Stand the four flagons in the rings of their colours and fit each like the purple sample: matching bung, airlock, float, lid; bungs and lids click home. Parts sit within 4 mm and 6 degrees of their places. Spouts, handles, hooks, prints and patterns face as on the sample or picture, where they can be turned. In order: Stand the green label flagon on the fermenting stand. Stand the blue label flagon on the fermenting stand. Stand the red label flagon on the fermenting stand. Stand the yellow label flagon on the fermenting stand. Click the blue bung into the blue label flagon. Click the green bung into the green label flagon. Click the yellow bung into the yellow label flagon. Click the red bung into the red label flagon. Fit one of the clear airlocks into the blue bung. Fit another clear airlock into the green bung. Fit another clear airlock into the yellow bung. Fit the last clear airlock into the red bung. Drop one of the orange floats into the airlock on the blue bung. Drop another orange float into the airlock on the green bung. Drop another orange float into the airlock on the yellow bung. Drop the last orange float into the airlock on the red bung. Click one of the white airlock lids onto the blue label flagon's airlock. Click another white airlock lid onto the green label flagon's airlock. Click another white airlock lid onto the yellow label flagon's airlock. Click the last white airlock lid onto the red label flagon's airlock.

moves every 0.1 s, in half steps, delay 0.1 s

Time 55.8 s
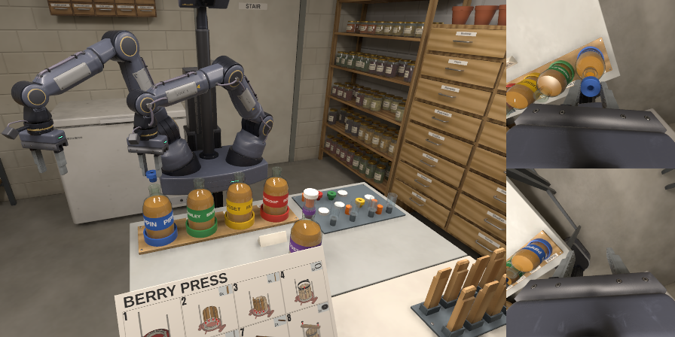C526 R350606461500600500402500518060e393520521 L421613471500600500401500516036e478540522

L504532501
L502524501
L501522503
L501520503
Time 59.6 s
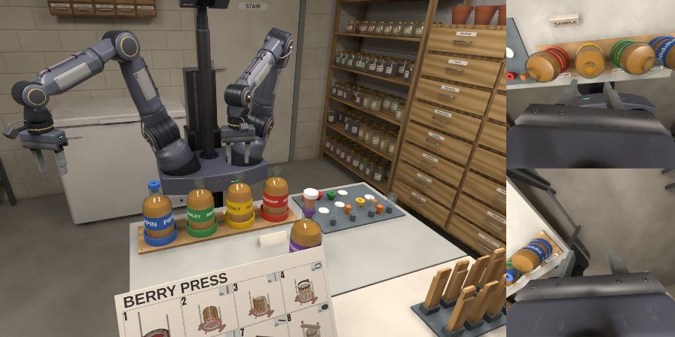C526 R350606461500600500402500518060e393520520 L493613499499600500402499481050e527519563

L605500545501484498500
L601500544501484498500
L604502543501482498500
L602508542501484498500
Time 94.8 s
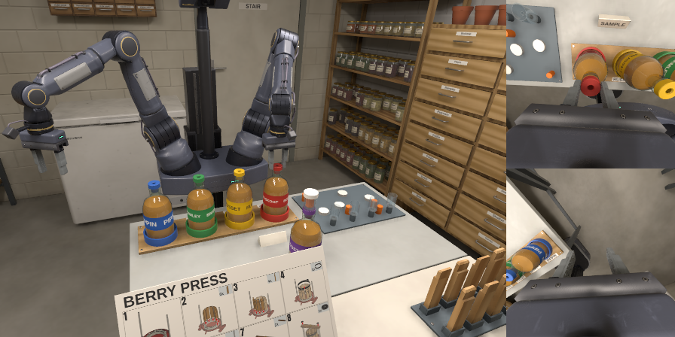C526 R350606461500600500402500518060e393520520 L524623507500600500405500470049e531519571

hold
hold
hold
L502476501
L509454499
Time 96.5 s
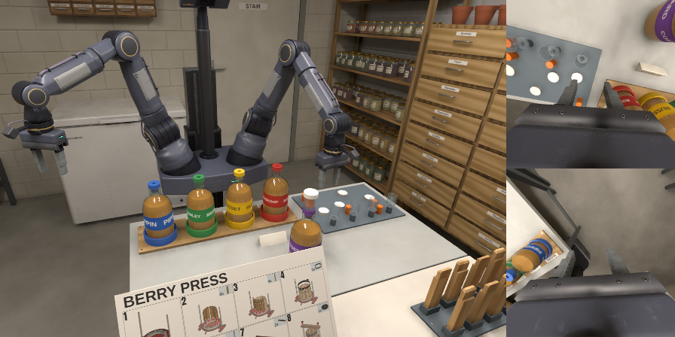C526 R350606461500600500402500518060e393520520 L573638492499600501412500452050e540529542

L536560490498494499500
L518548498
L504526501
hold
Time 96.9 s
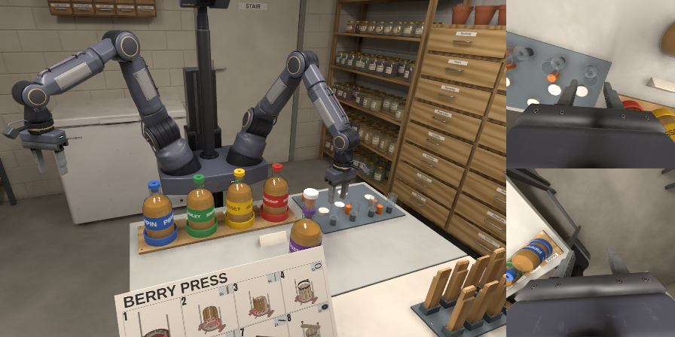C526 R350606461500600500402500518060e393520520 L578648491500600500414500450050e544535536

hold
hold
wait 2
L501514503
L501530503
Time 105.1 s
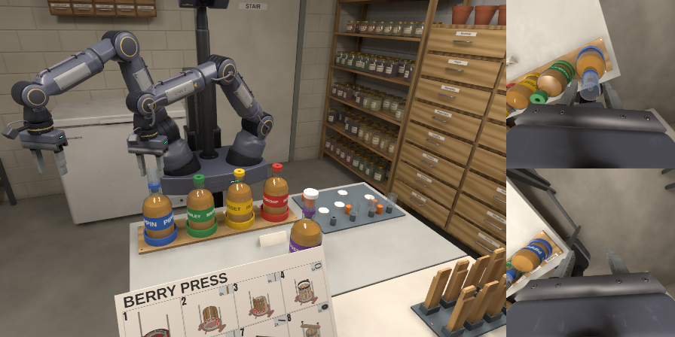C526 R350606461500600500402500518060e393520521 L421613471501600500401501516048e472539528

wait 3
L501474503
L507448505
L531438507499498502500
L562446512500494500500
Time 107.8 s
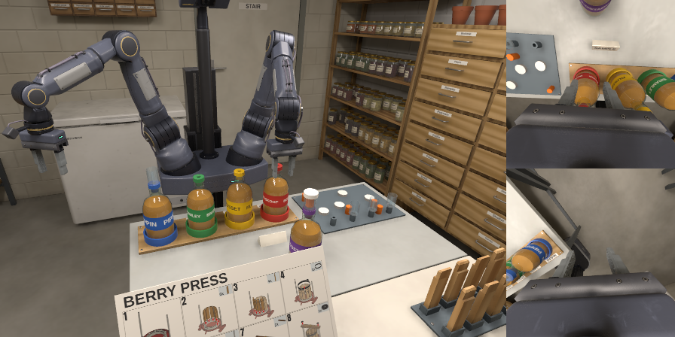C526 R350606461500600500402500518060e393520520 L530622487500600500405500469048e526521553

L606528518498484499500e521510484
L604528517500486500500
L604528517500486500500
L604530519501486498500
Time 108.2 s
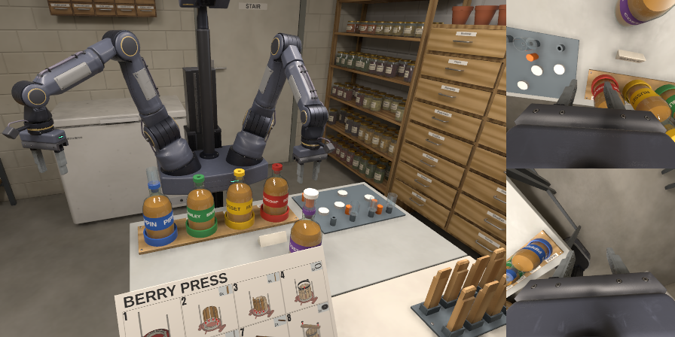C526 R350606461500600500402500518060e393520520 L552628491500600500409500459051e531523550

L604530517499488497500
L603528517498488499500
L604528517500488500500
L604532517500488500500
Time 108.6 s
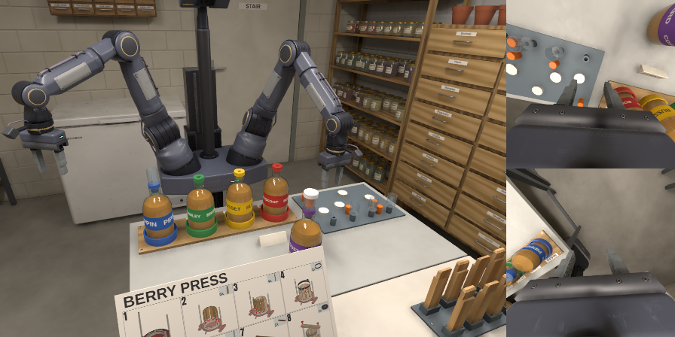C526 R350606461500600500402500518060e393520520 L574634494500600500413500451051e539528545

L596538516498490499500
L586542515499492497500
L556544510501494498500
L526542505500496500500
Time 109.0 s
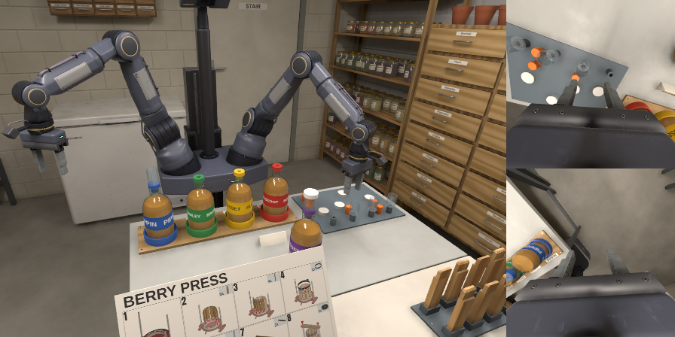C526 R350606461500600500402500518060e393520520 L597644498500600500417500444051e551538538

L508526503
hold
hold
hold
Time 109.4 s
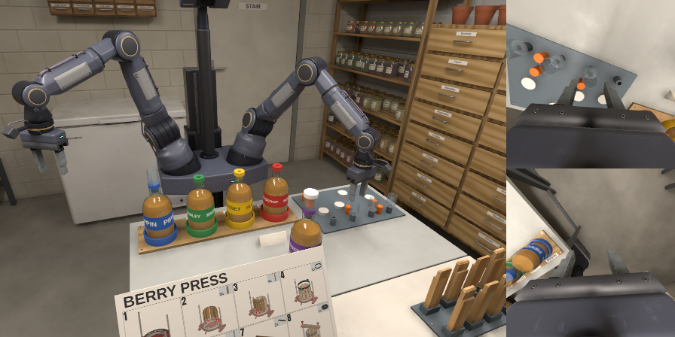C526 R350606461500600500402500518060e393520520 L599649498500600500418500443051e552540536

hold
hold
hold
L497498501
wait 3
L499514502
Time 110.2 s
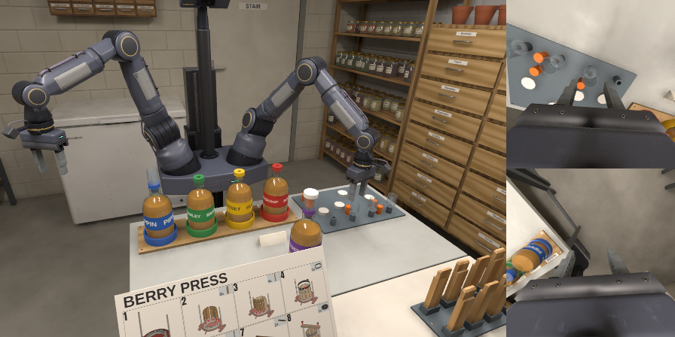C526 R350606461500600500402500518060e393520520 L599648498500600500418500443051e552540536

L499530502
L499540504
L499540502
L499534502
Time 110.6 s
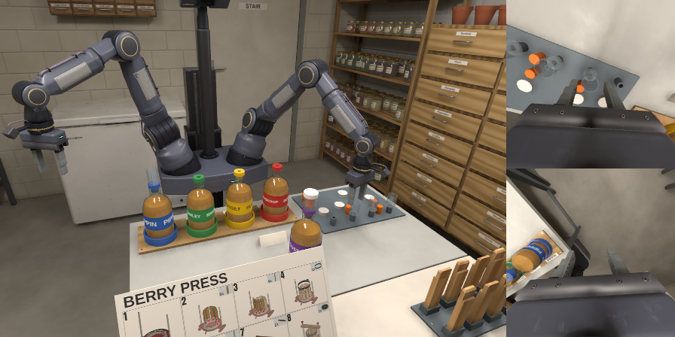C526 R350606461500600500402500518060e393520520 L598654498500600500418500443051e554542535

L499524502
L499512502
hold
hold
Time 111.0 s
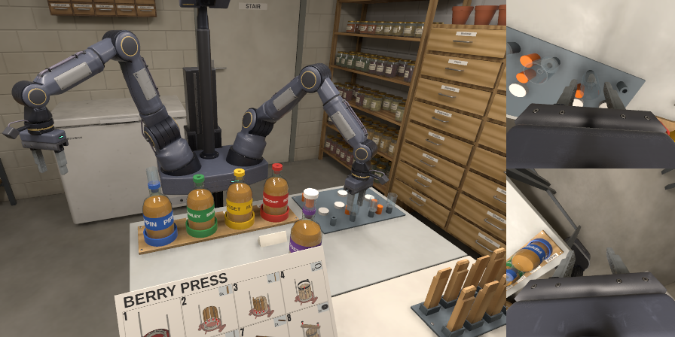C526 R350606461500600500402500518060e393520520 L599660498500600500418500443051e555545533

L499498502500500500480
hold
hold
hold
hold
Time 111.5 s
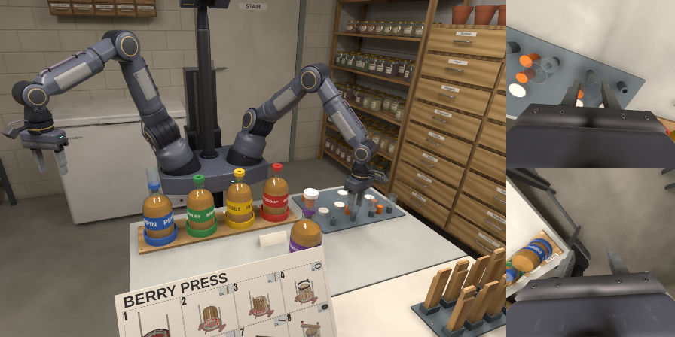C526 R350606461500600500402500518060e393520520 L598660498500600500418500443035e555545533

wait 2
L500498500500500500495
hold
L499500502
hold
L499496502
L499478502
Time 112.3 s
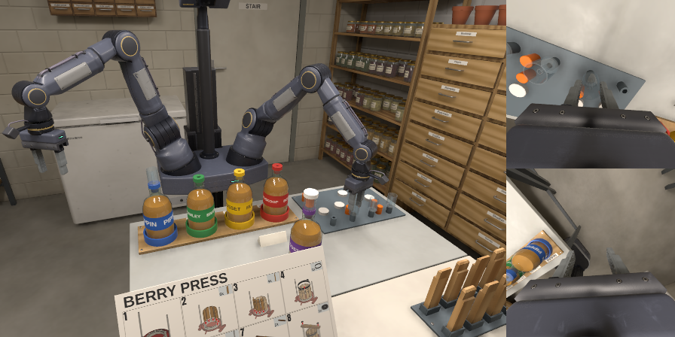C526 R350606461500600500402500518060e393520520 L599660498500600500418500443035e555545532

L497456501
L489440500
L477432500500504500500
L448432496500508500500
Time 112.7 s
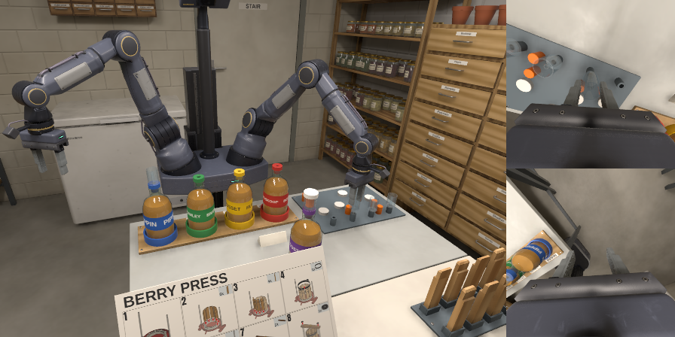C526 R350606461500600500402500518060e393520520 L598652498500600500418500443035e552541535

L422438492500510500500
L405446491500510500500
L403452492500512500500
L401454491500514500500
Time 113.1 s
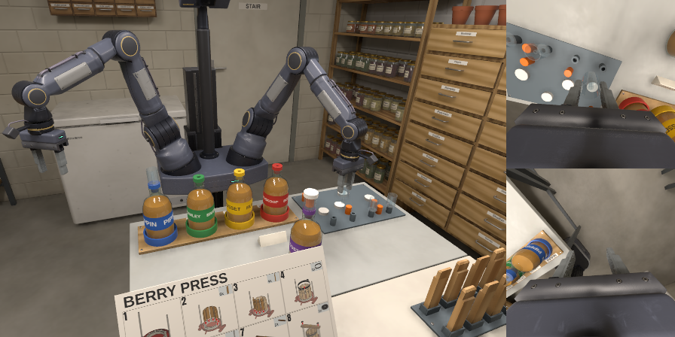C526 R350606461500600500402500518060e393520520 L583639496501600500415501448035e543531543

L403456492499512502500
L401454491499514502500
L403456492502514501500e463478531
L402456489502514501500
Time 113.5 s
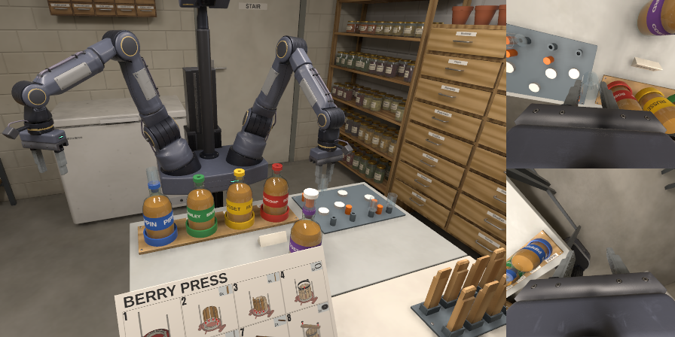C526 R350606461500600500402500518060e393520520 L562629494500600500410500457035e534524551

L402456489500514500500
L403456492499516502500
L403454492499516502500
L401454491500516500500
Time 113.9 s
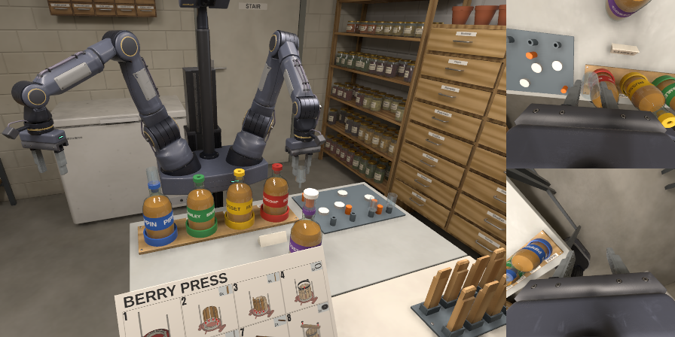C526 R350606461500600500402500518060e393520520 L538618491500600500405500469035e527520559

L401456491500514500500
L403456492499514502500
L405456492501514503500
L403456492502516501500
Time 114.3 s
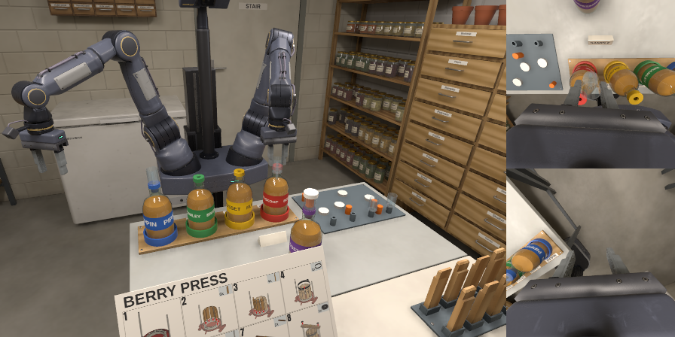C526 R350606461500600500402500518060e393520520 L517609489500600500402500479035e524518561

L401456491500516500500
L401456491499514502500
L403458492499514502500
L401462491500514500500
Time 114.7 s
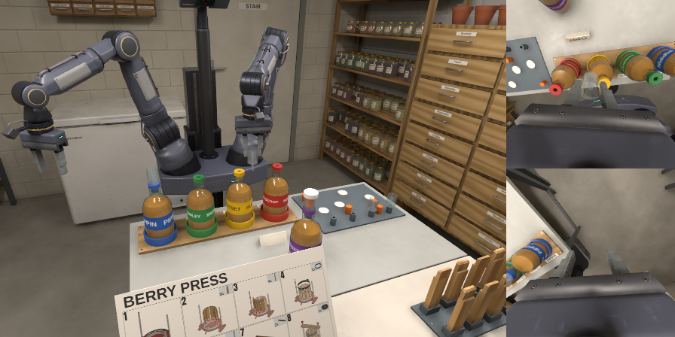C526 R350606461500600500402500518060e393520520 L495599487500600500401500490035e518518558

L399470490500514500500
L397486492499512502500e447504472
L397502492499512502500
L398514492500512500500
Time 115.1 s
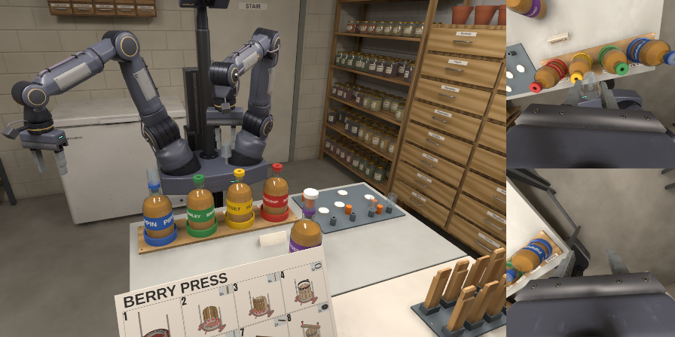C526 R350606461500600500402500518060e393520520 L473595484500600500400500500035e506519551

L409522492500510500500
L437530496499508502500
L466534500
L487522501
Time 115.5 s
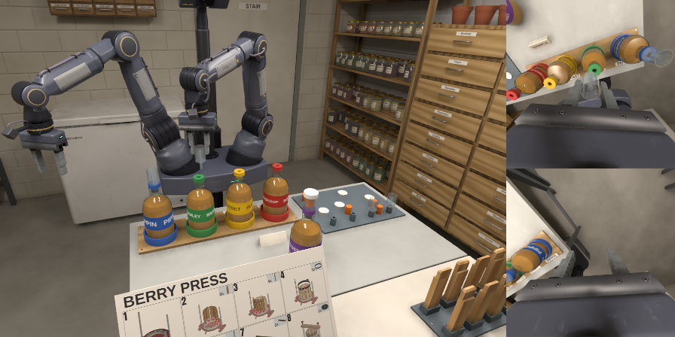C526 R350606461500600500402500518060e393520520 L457599482501600501400501507035e499521546

hold
hold
hold
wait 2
L506498502
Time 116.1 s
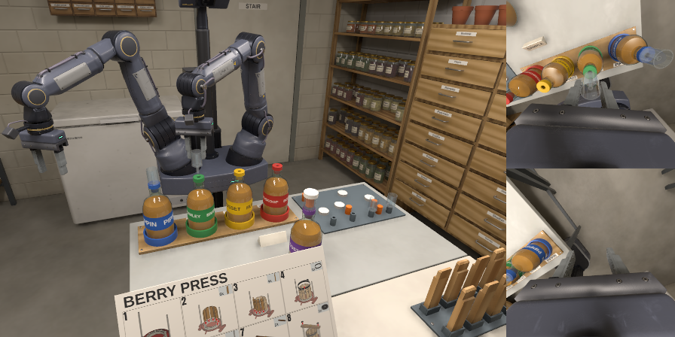C526 R350606461500600500402500518060e393520521 L455602482500600500400500507035e497522545

hold
hold
hold
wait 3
L500514504
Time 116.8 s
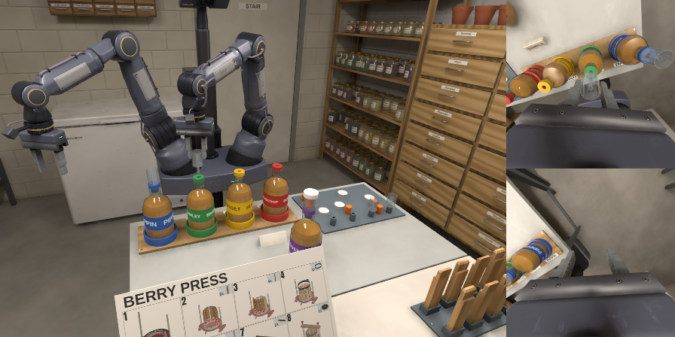C526 R350606461500600500402500518060e393520520 L455602482500600500400500507035e498522545

L500526506
L500530506
L500528504
L501528503
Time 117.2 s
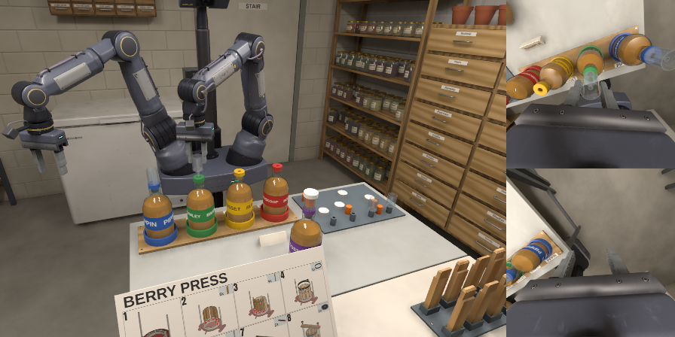C526 R350606461500600500402500518060e393520520 L455607483500600500400500507035e497522544

L503534503
L503536503
L501534503
L501526503
